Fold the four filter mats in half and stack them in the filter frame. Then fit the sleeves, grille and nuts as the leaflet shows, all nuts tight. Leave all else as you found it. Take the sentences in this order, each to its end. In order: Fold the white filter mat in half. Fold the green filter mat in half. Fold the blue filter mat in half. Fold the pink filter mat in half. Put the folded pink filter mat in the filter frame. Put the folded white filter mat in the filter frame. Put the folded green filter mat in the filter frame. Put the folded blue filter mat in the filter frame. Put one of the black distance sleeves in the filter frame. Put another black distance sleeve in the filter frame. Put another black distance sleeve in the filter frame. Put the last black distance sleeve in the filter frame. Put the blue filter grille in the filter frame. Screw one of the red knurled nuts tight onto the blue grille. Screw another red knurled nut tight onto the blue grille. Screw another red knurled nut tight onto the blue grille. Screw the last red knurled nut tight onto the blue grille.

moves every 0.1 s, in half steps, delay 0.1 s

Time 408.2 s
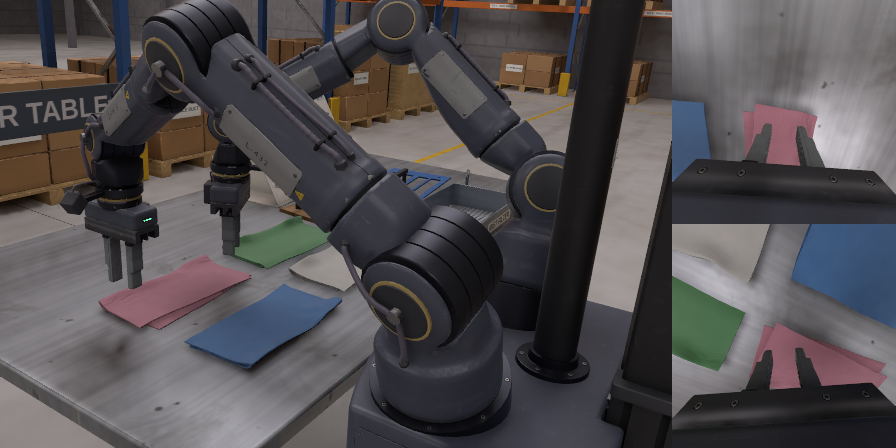C519 R459607514500600500491500400030e527508512 L423608477500600500414500551033e466513422

R520502490500530500500 L510500487
R520502490500528500500 L510498487
R517502492500526500500 L509498488
R515502493498524501500 L508500491
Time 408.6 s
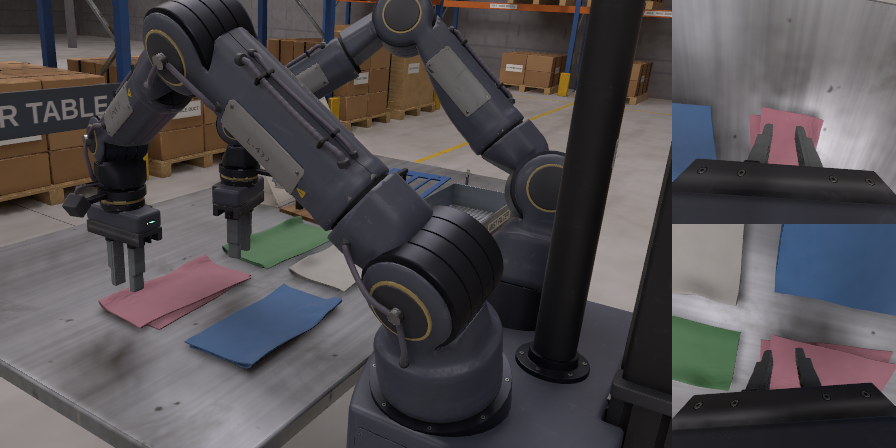C519 R463608512500600501469500405030e528505509 L424608474500600500414500551030e466511420

R512502493498520501500 L507500492
R512502493500516500500 L507500492
R509500495500510500500
hold
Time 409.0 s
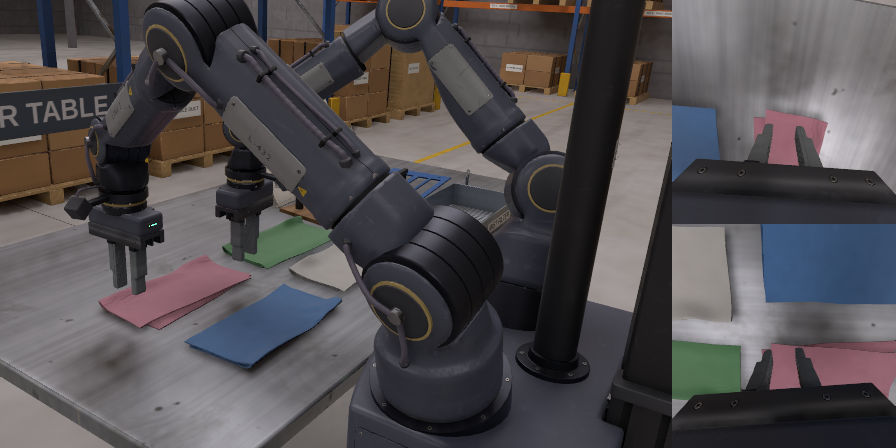C519 R465609511499600500455500411030e529504508 L426609472500600500414500551030e467510418

hold
hold
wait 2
R500498500
hold
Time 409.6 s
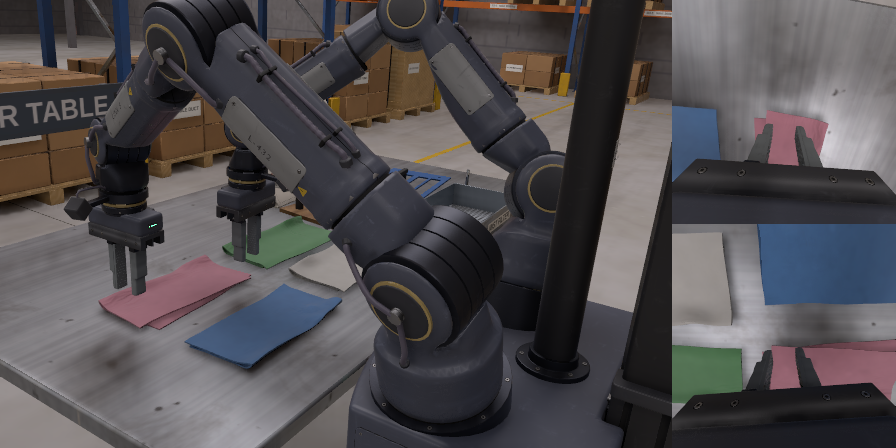C519 R465609511499600500454500411030e529504508 L426609472500600500414500551030e467510418

hold
hold
R501508502500500500497 L503506495
R502518503502498499500 L506516488
R502526506 L505524483500498500500
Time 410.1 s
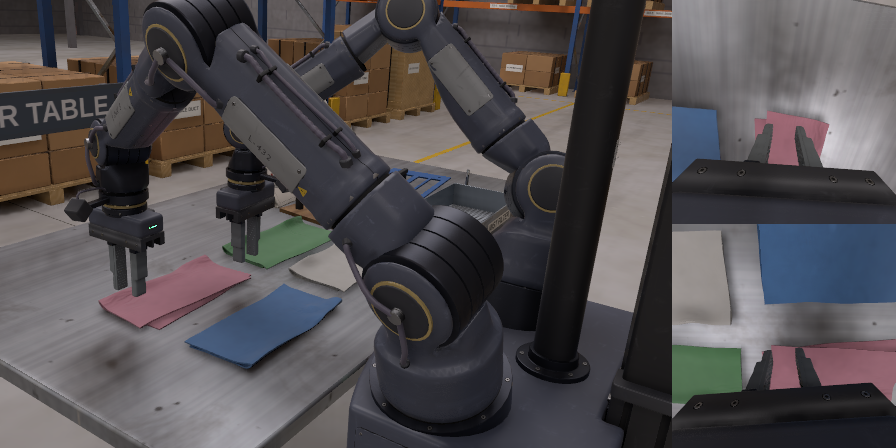C519 R465610511500600500454500411030e529504508 L426610472500600500414500551030e467510418

R502530506500498500500 L504528486
R502532506500498500493 L504532489
R502532503 L505532493
R501528502500498500500 L502528496
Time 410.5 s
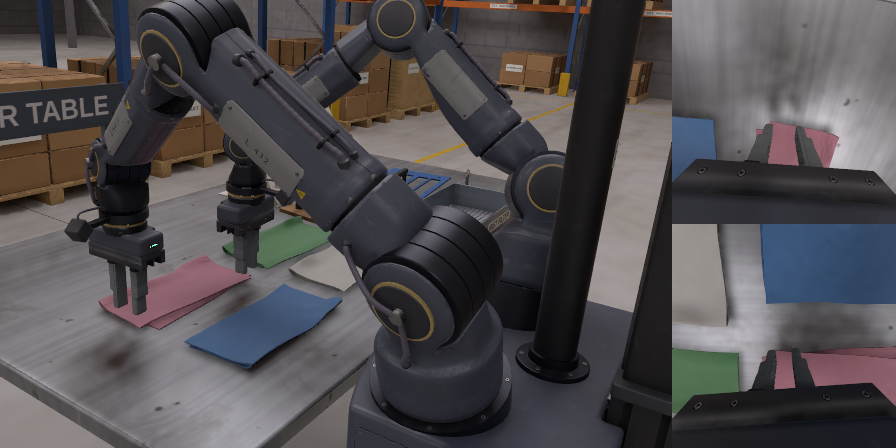C519 R465616512500600500455500411020e526507509 L426616469500600500413500550030e465511418

R503522500 L502522499
R502512499 L502512499
hold
hold
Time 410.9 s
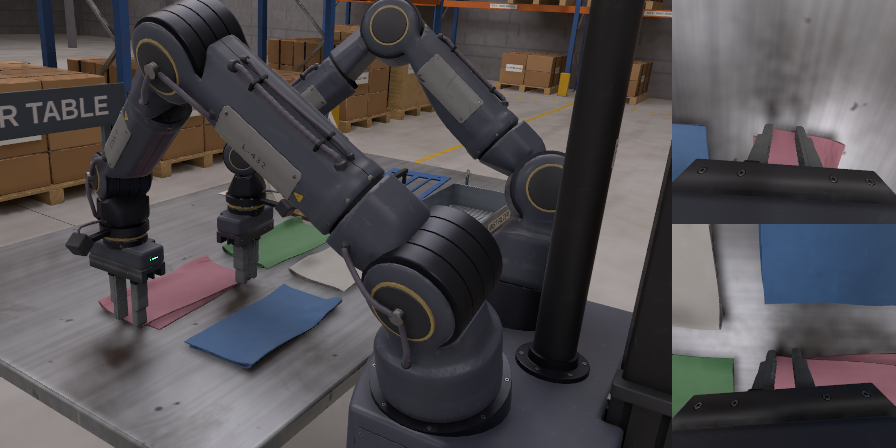C519 R465621512501600500456500410020e524510509 L426620469500600500413500550030e464513419

hold
L502500499
R503502500 L502502499
R503504500 L502504499
R503504500 L503504500
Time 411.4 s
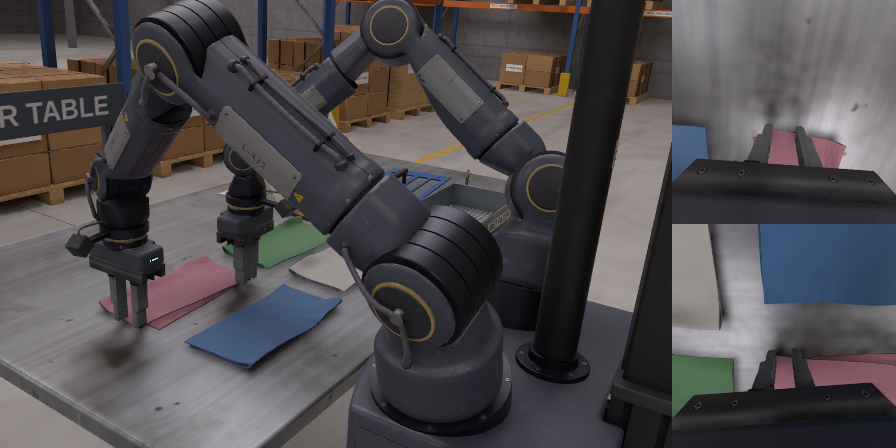C519 R465621512500600500456500410020e524510509 L426621469500600500413500550030e464514419

R502504499 L503504500
R502504499 L503504500
R502504499 L502504499
R503504500 L502504499
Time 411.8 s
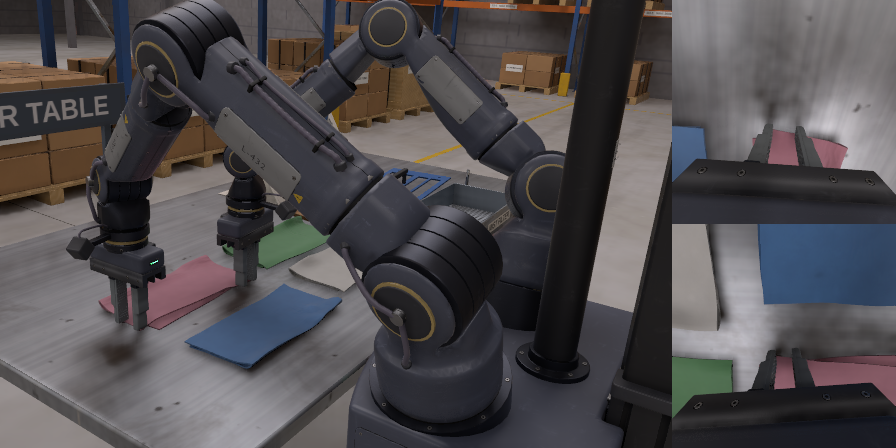C519 R465622512500600500456500410020e523510509 L426622469500600500413500550030e464514419

L502504499
hold
hold
R502504499
R502504499500500500495 L502504499500498500496
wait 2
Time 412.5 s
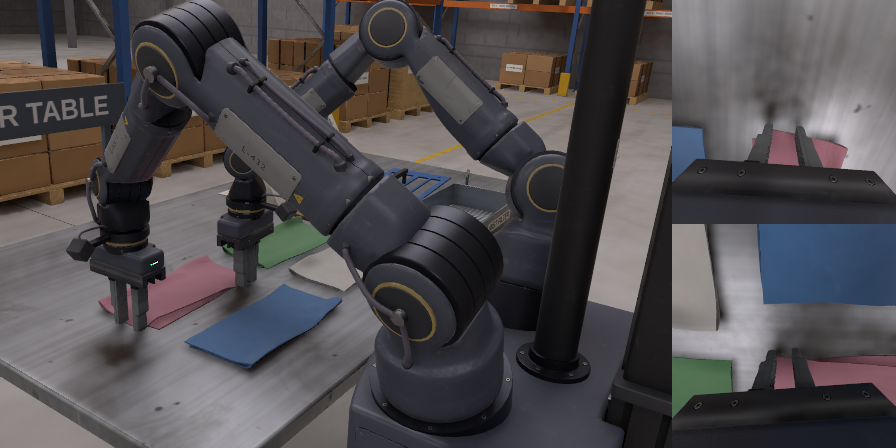C519 R465622512500600500456500410020e523511509 L426622469500600501413500549030e463514419

L502502499
hold
hold
R504502499500500500497 L502504499498500501496
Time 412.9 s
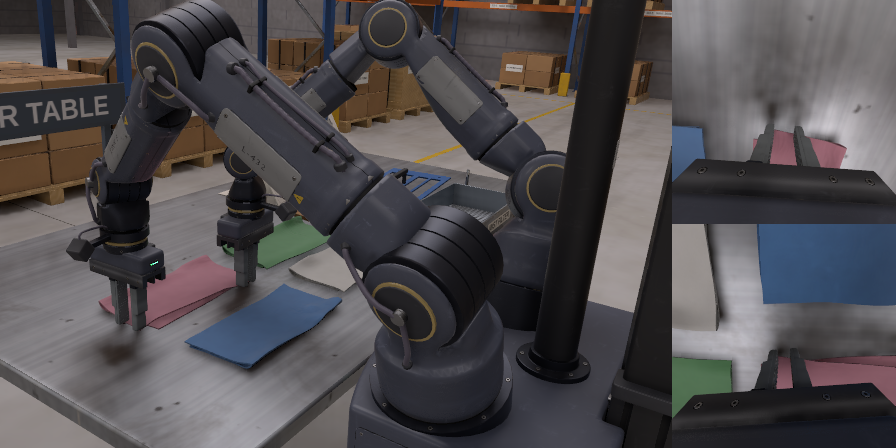C519 R465622512500600500456500410016e523511509 L426622469500600501413500549026e463514419

hold
hold
R503504500
R503504500499500498497 L502502499500502500495
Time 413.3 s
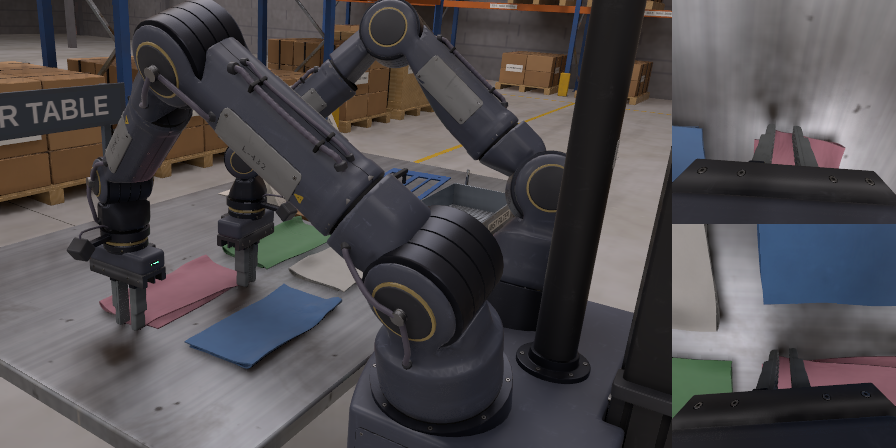C519 R465622512500600500456500410013e523510509 L426622469499600500413499549022e464514420

R503504500499500498508
L502504499
hold
R502502499502500499497 L502504499500500500496
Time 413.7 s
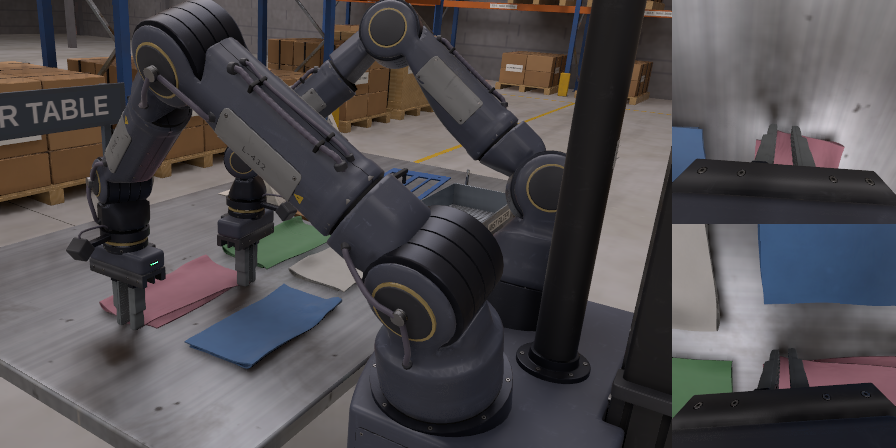C519 R465622513500600500456500410011e523511510 L426622469499600500413499550018e464514420

R502504499502500499507
R502504499500500500500
hold
L502502499
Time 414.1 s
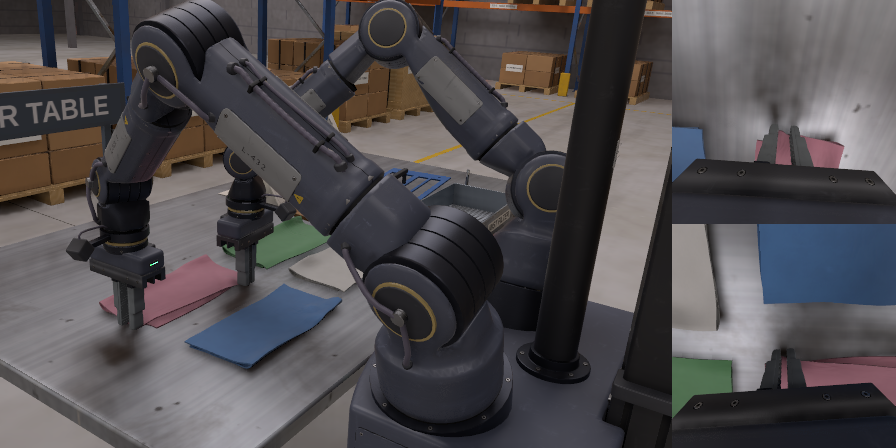C519 R465622513500600500456500410007e523511509 L426622469500600501413499550015e463514419

hold
R504502499500500500497 L503504498500500500495
hold
R503504498
R502504499500500500506
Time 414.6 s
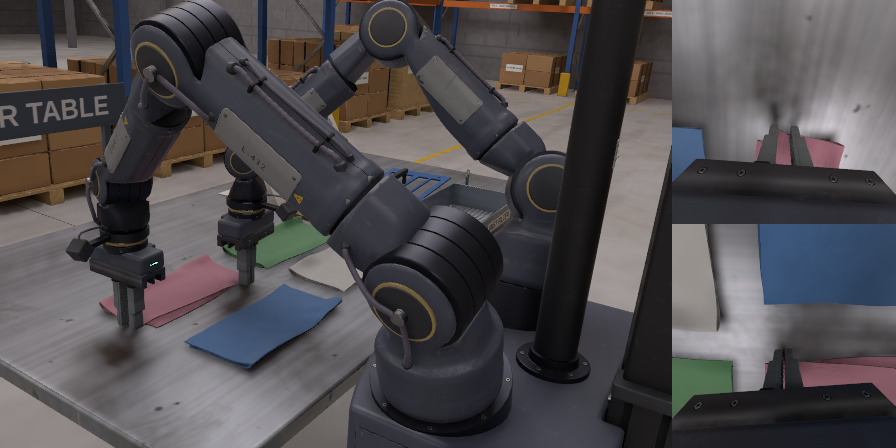C519 R465622513500600500456500410001e523510509 L426622469500600501413499550015e463514419

hold
hold
hold
hold
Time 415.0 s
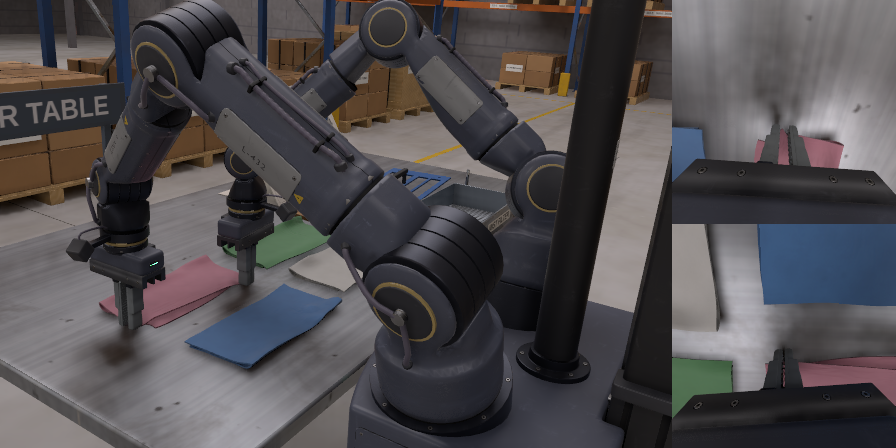C519 R465622513500600500456500410006e523510509 L426622469499600501413499550011e463514419

R502502499 L503504500
hold
R502504499499500498497 L503504498497500500497
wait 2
R503504498500500500508 L502502499500500500506
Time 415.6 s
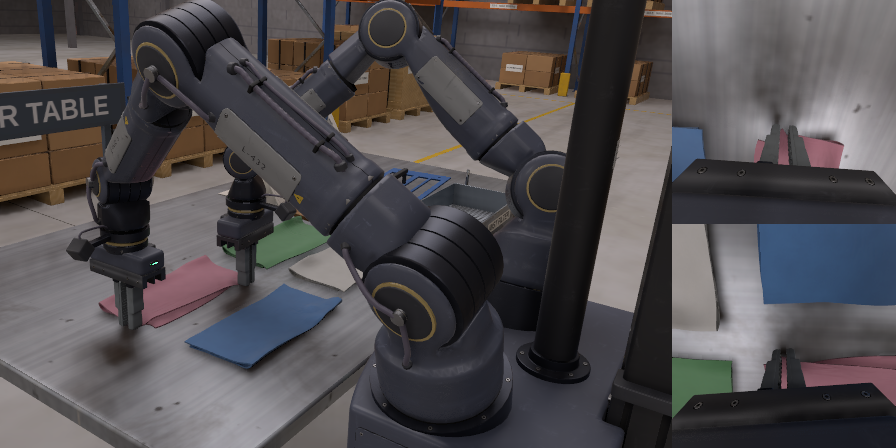C519 R465622513500600500455500410006e523511509 L426622469499600500413500550011e463514420

L502504499500500500510
L503504498500500500503
R503502500
hold
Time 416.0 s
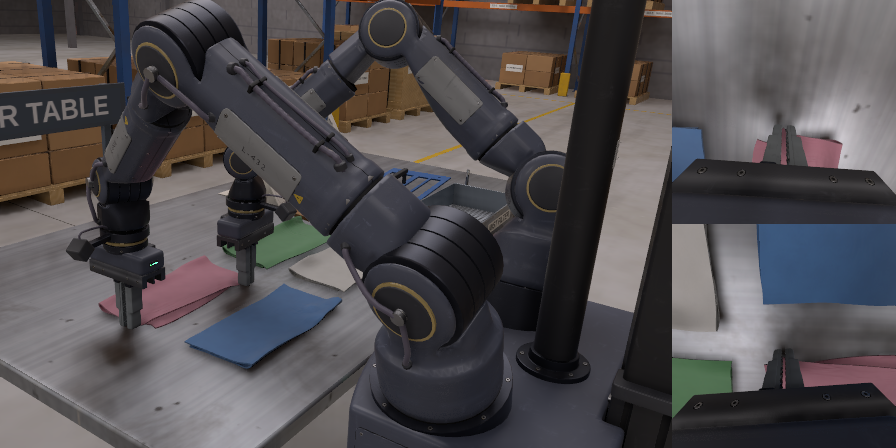C519 R465622512500600500455500410004e523511509 L426622469499600500413499550006e463514420

R502504499500500500497 L503504500499500498492
L503502500499500498494
hold
R504504499500500500508 L503504498500500500503
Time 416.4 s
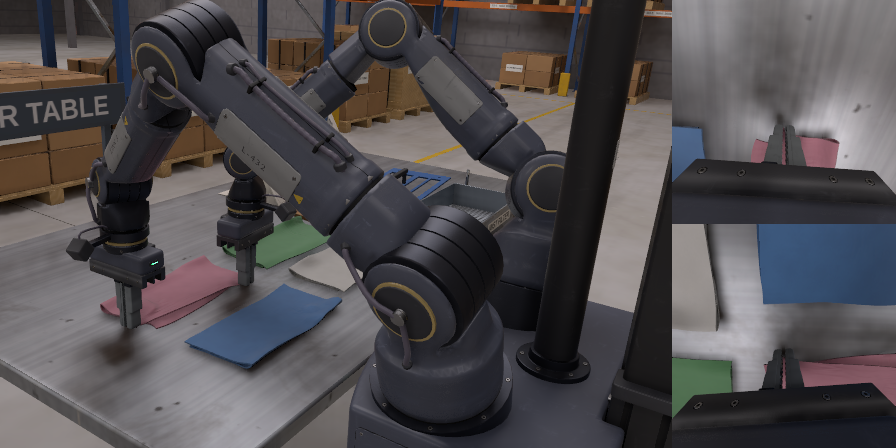C519 R465622512500600500455500411004e523511509 L426622469500600500413500550004e463515420

hold
hold
hold
hold
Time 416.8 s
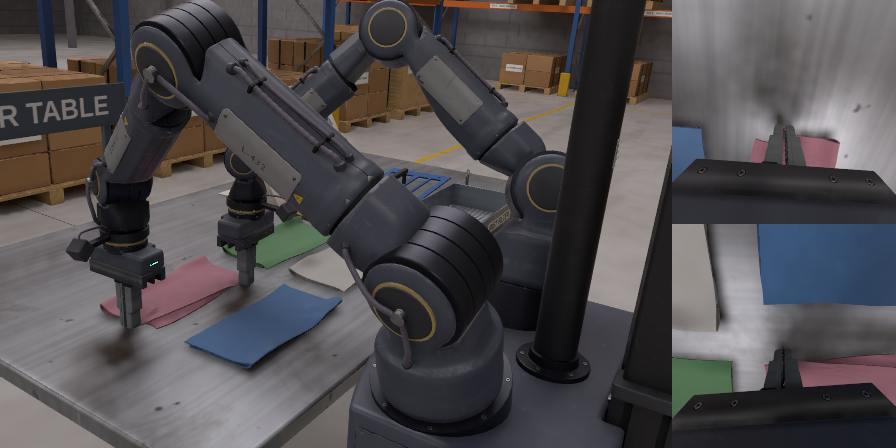C519 R465622512500600500455500411001e523510509 L426622469500600501413500550004e463514419

L503504498498500501495
hold
hold
hold
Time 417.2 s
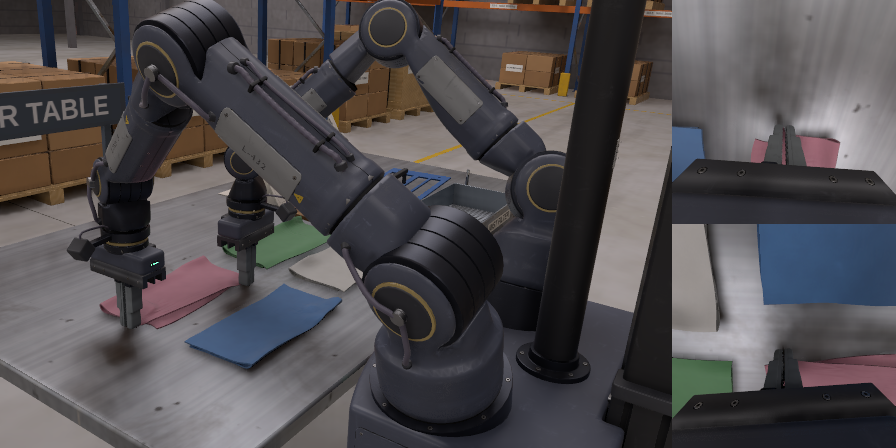C519 R465622512500600500455500410002e523510509 L426622469499600500413499550003e464514420

hold
hold
hold
hold
hold
hold
hold
hold
hold
hold
hold
R502504499
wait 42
R502498499 L502498499499500498500
R500492500 L502492499
R500484500 L500486500
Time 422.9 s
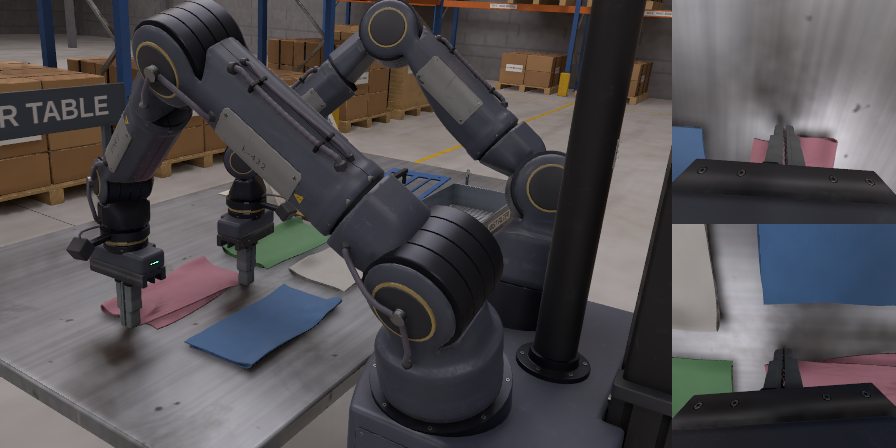C519 R465622512500600500455500411002e523510509 L426622469500600500413500550002e464514420

R500478500 L500480503
R500476500498498501500 L500476503
R500480503498498501495 L500478500
R500482503 L500480500
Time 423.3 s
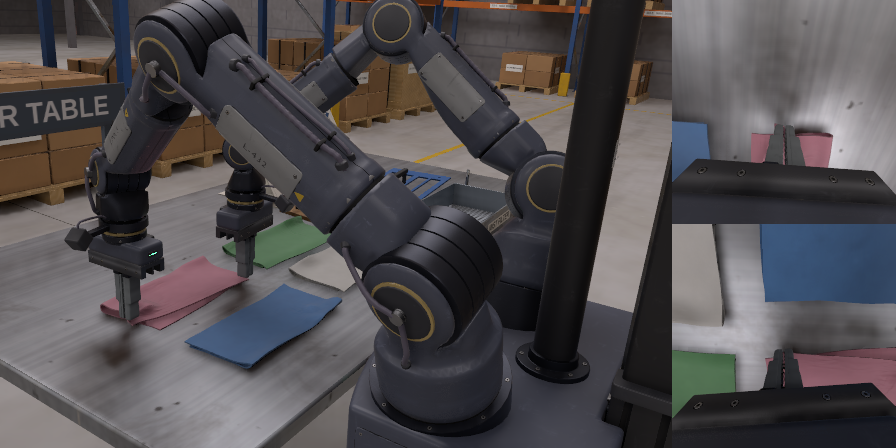C519 R465618513500600500456500410002e525509509 L426618469500600500413500550002e464513419

R498484501 L501484502500498497500
hold
L500498500
hold
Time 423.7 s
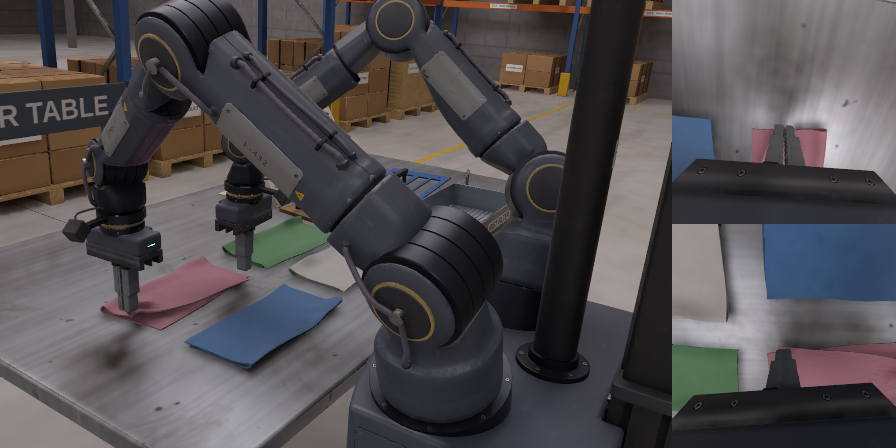C519 R464616513500600500456500410000e526508509 L426616470501600500413501549002e465512418

hold
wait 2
R502494503500494500510 L498502501500500503500
R502490506502488499500 L495506504500502503500
R501490507502484499500 L494508505
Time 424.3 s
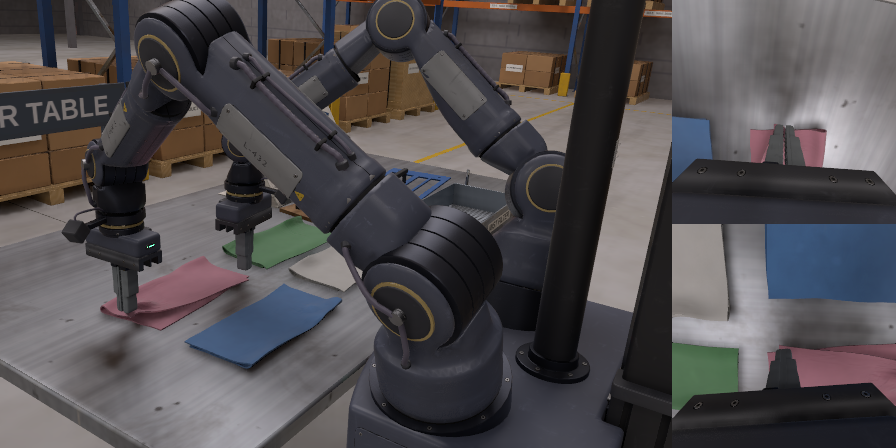C519 R464615514500600500459500409000e526508510 L425616470500600500413500549002e465512419

R499490506500480500516 L494506505501500502510
R501490507500478500500 L497502502
R502490509500476500507 L500498500500500500522
R502492509500474500500 L500498500
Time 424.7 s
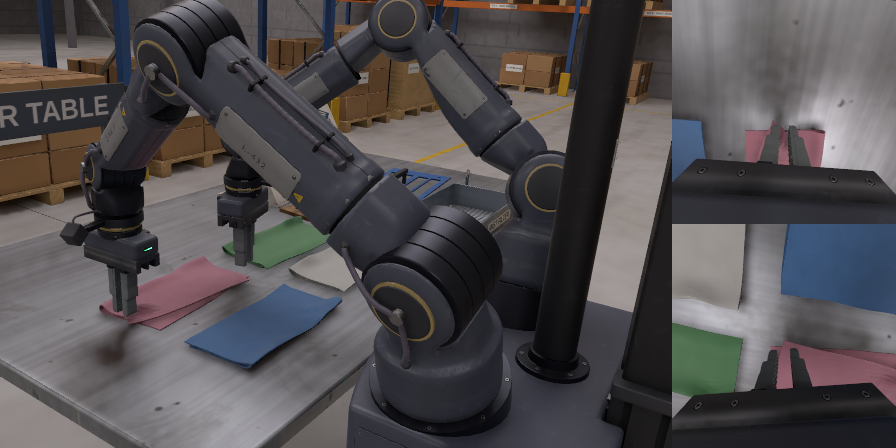C519 R464613515500600500472500404021e527508511 L424617471499600500413499550018e464514420

R500492510500472500504 L501498502500500500506
R499492508500472500500
R500492510500472500503 L502494499
R499492508500472500500 L502486499500496500500
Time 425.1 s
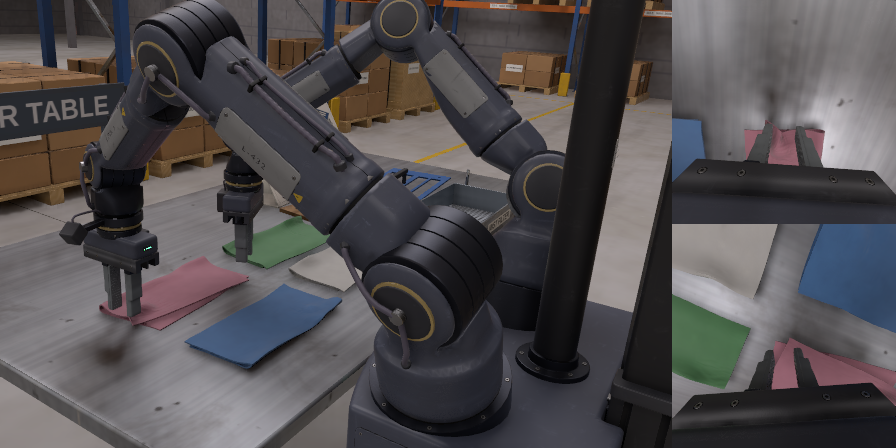C519 R463612517500600500492500400029e528508513 L424617471500600500413500550030e464514420

R499492508500470500503 L503478500500492500500
R501494507500470500500 L506470501500488500500
R501494507500470500500 L506466501500488500503
R501496504500480500500 L504476499500492500500
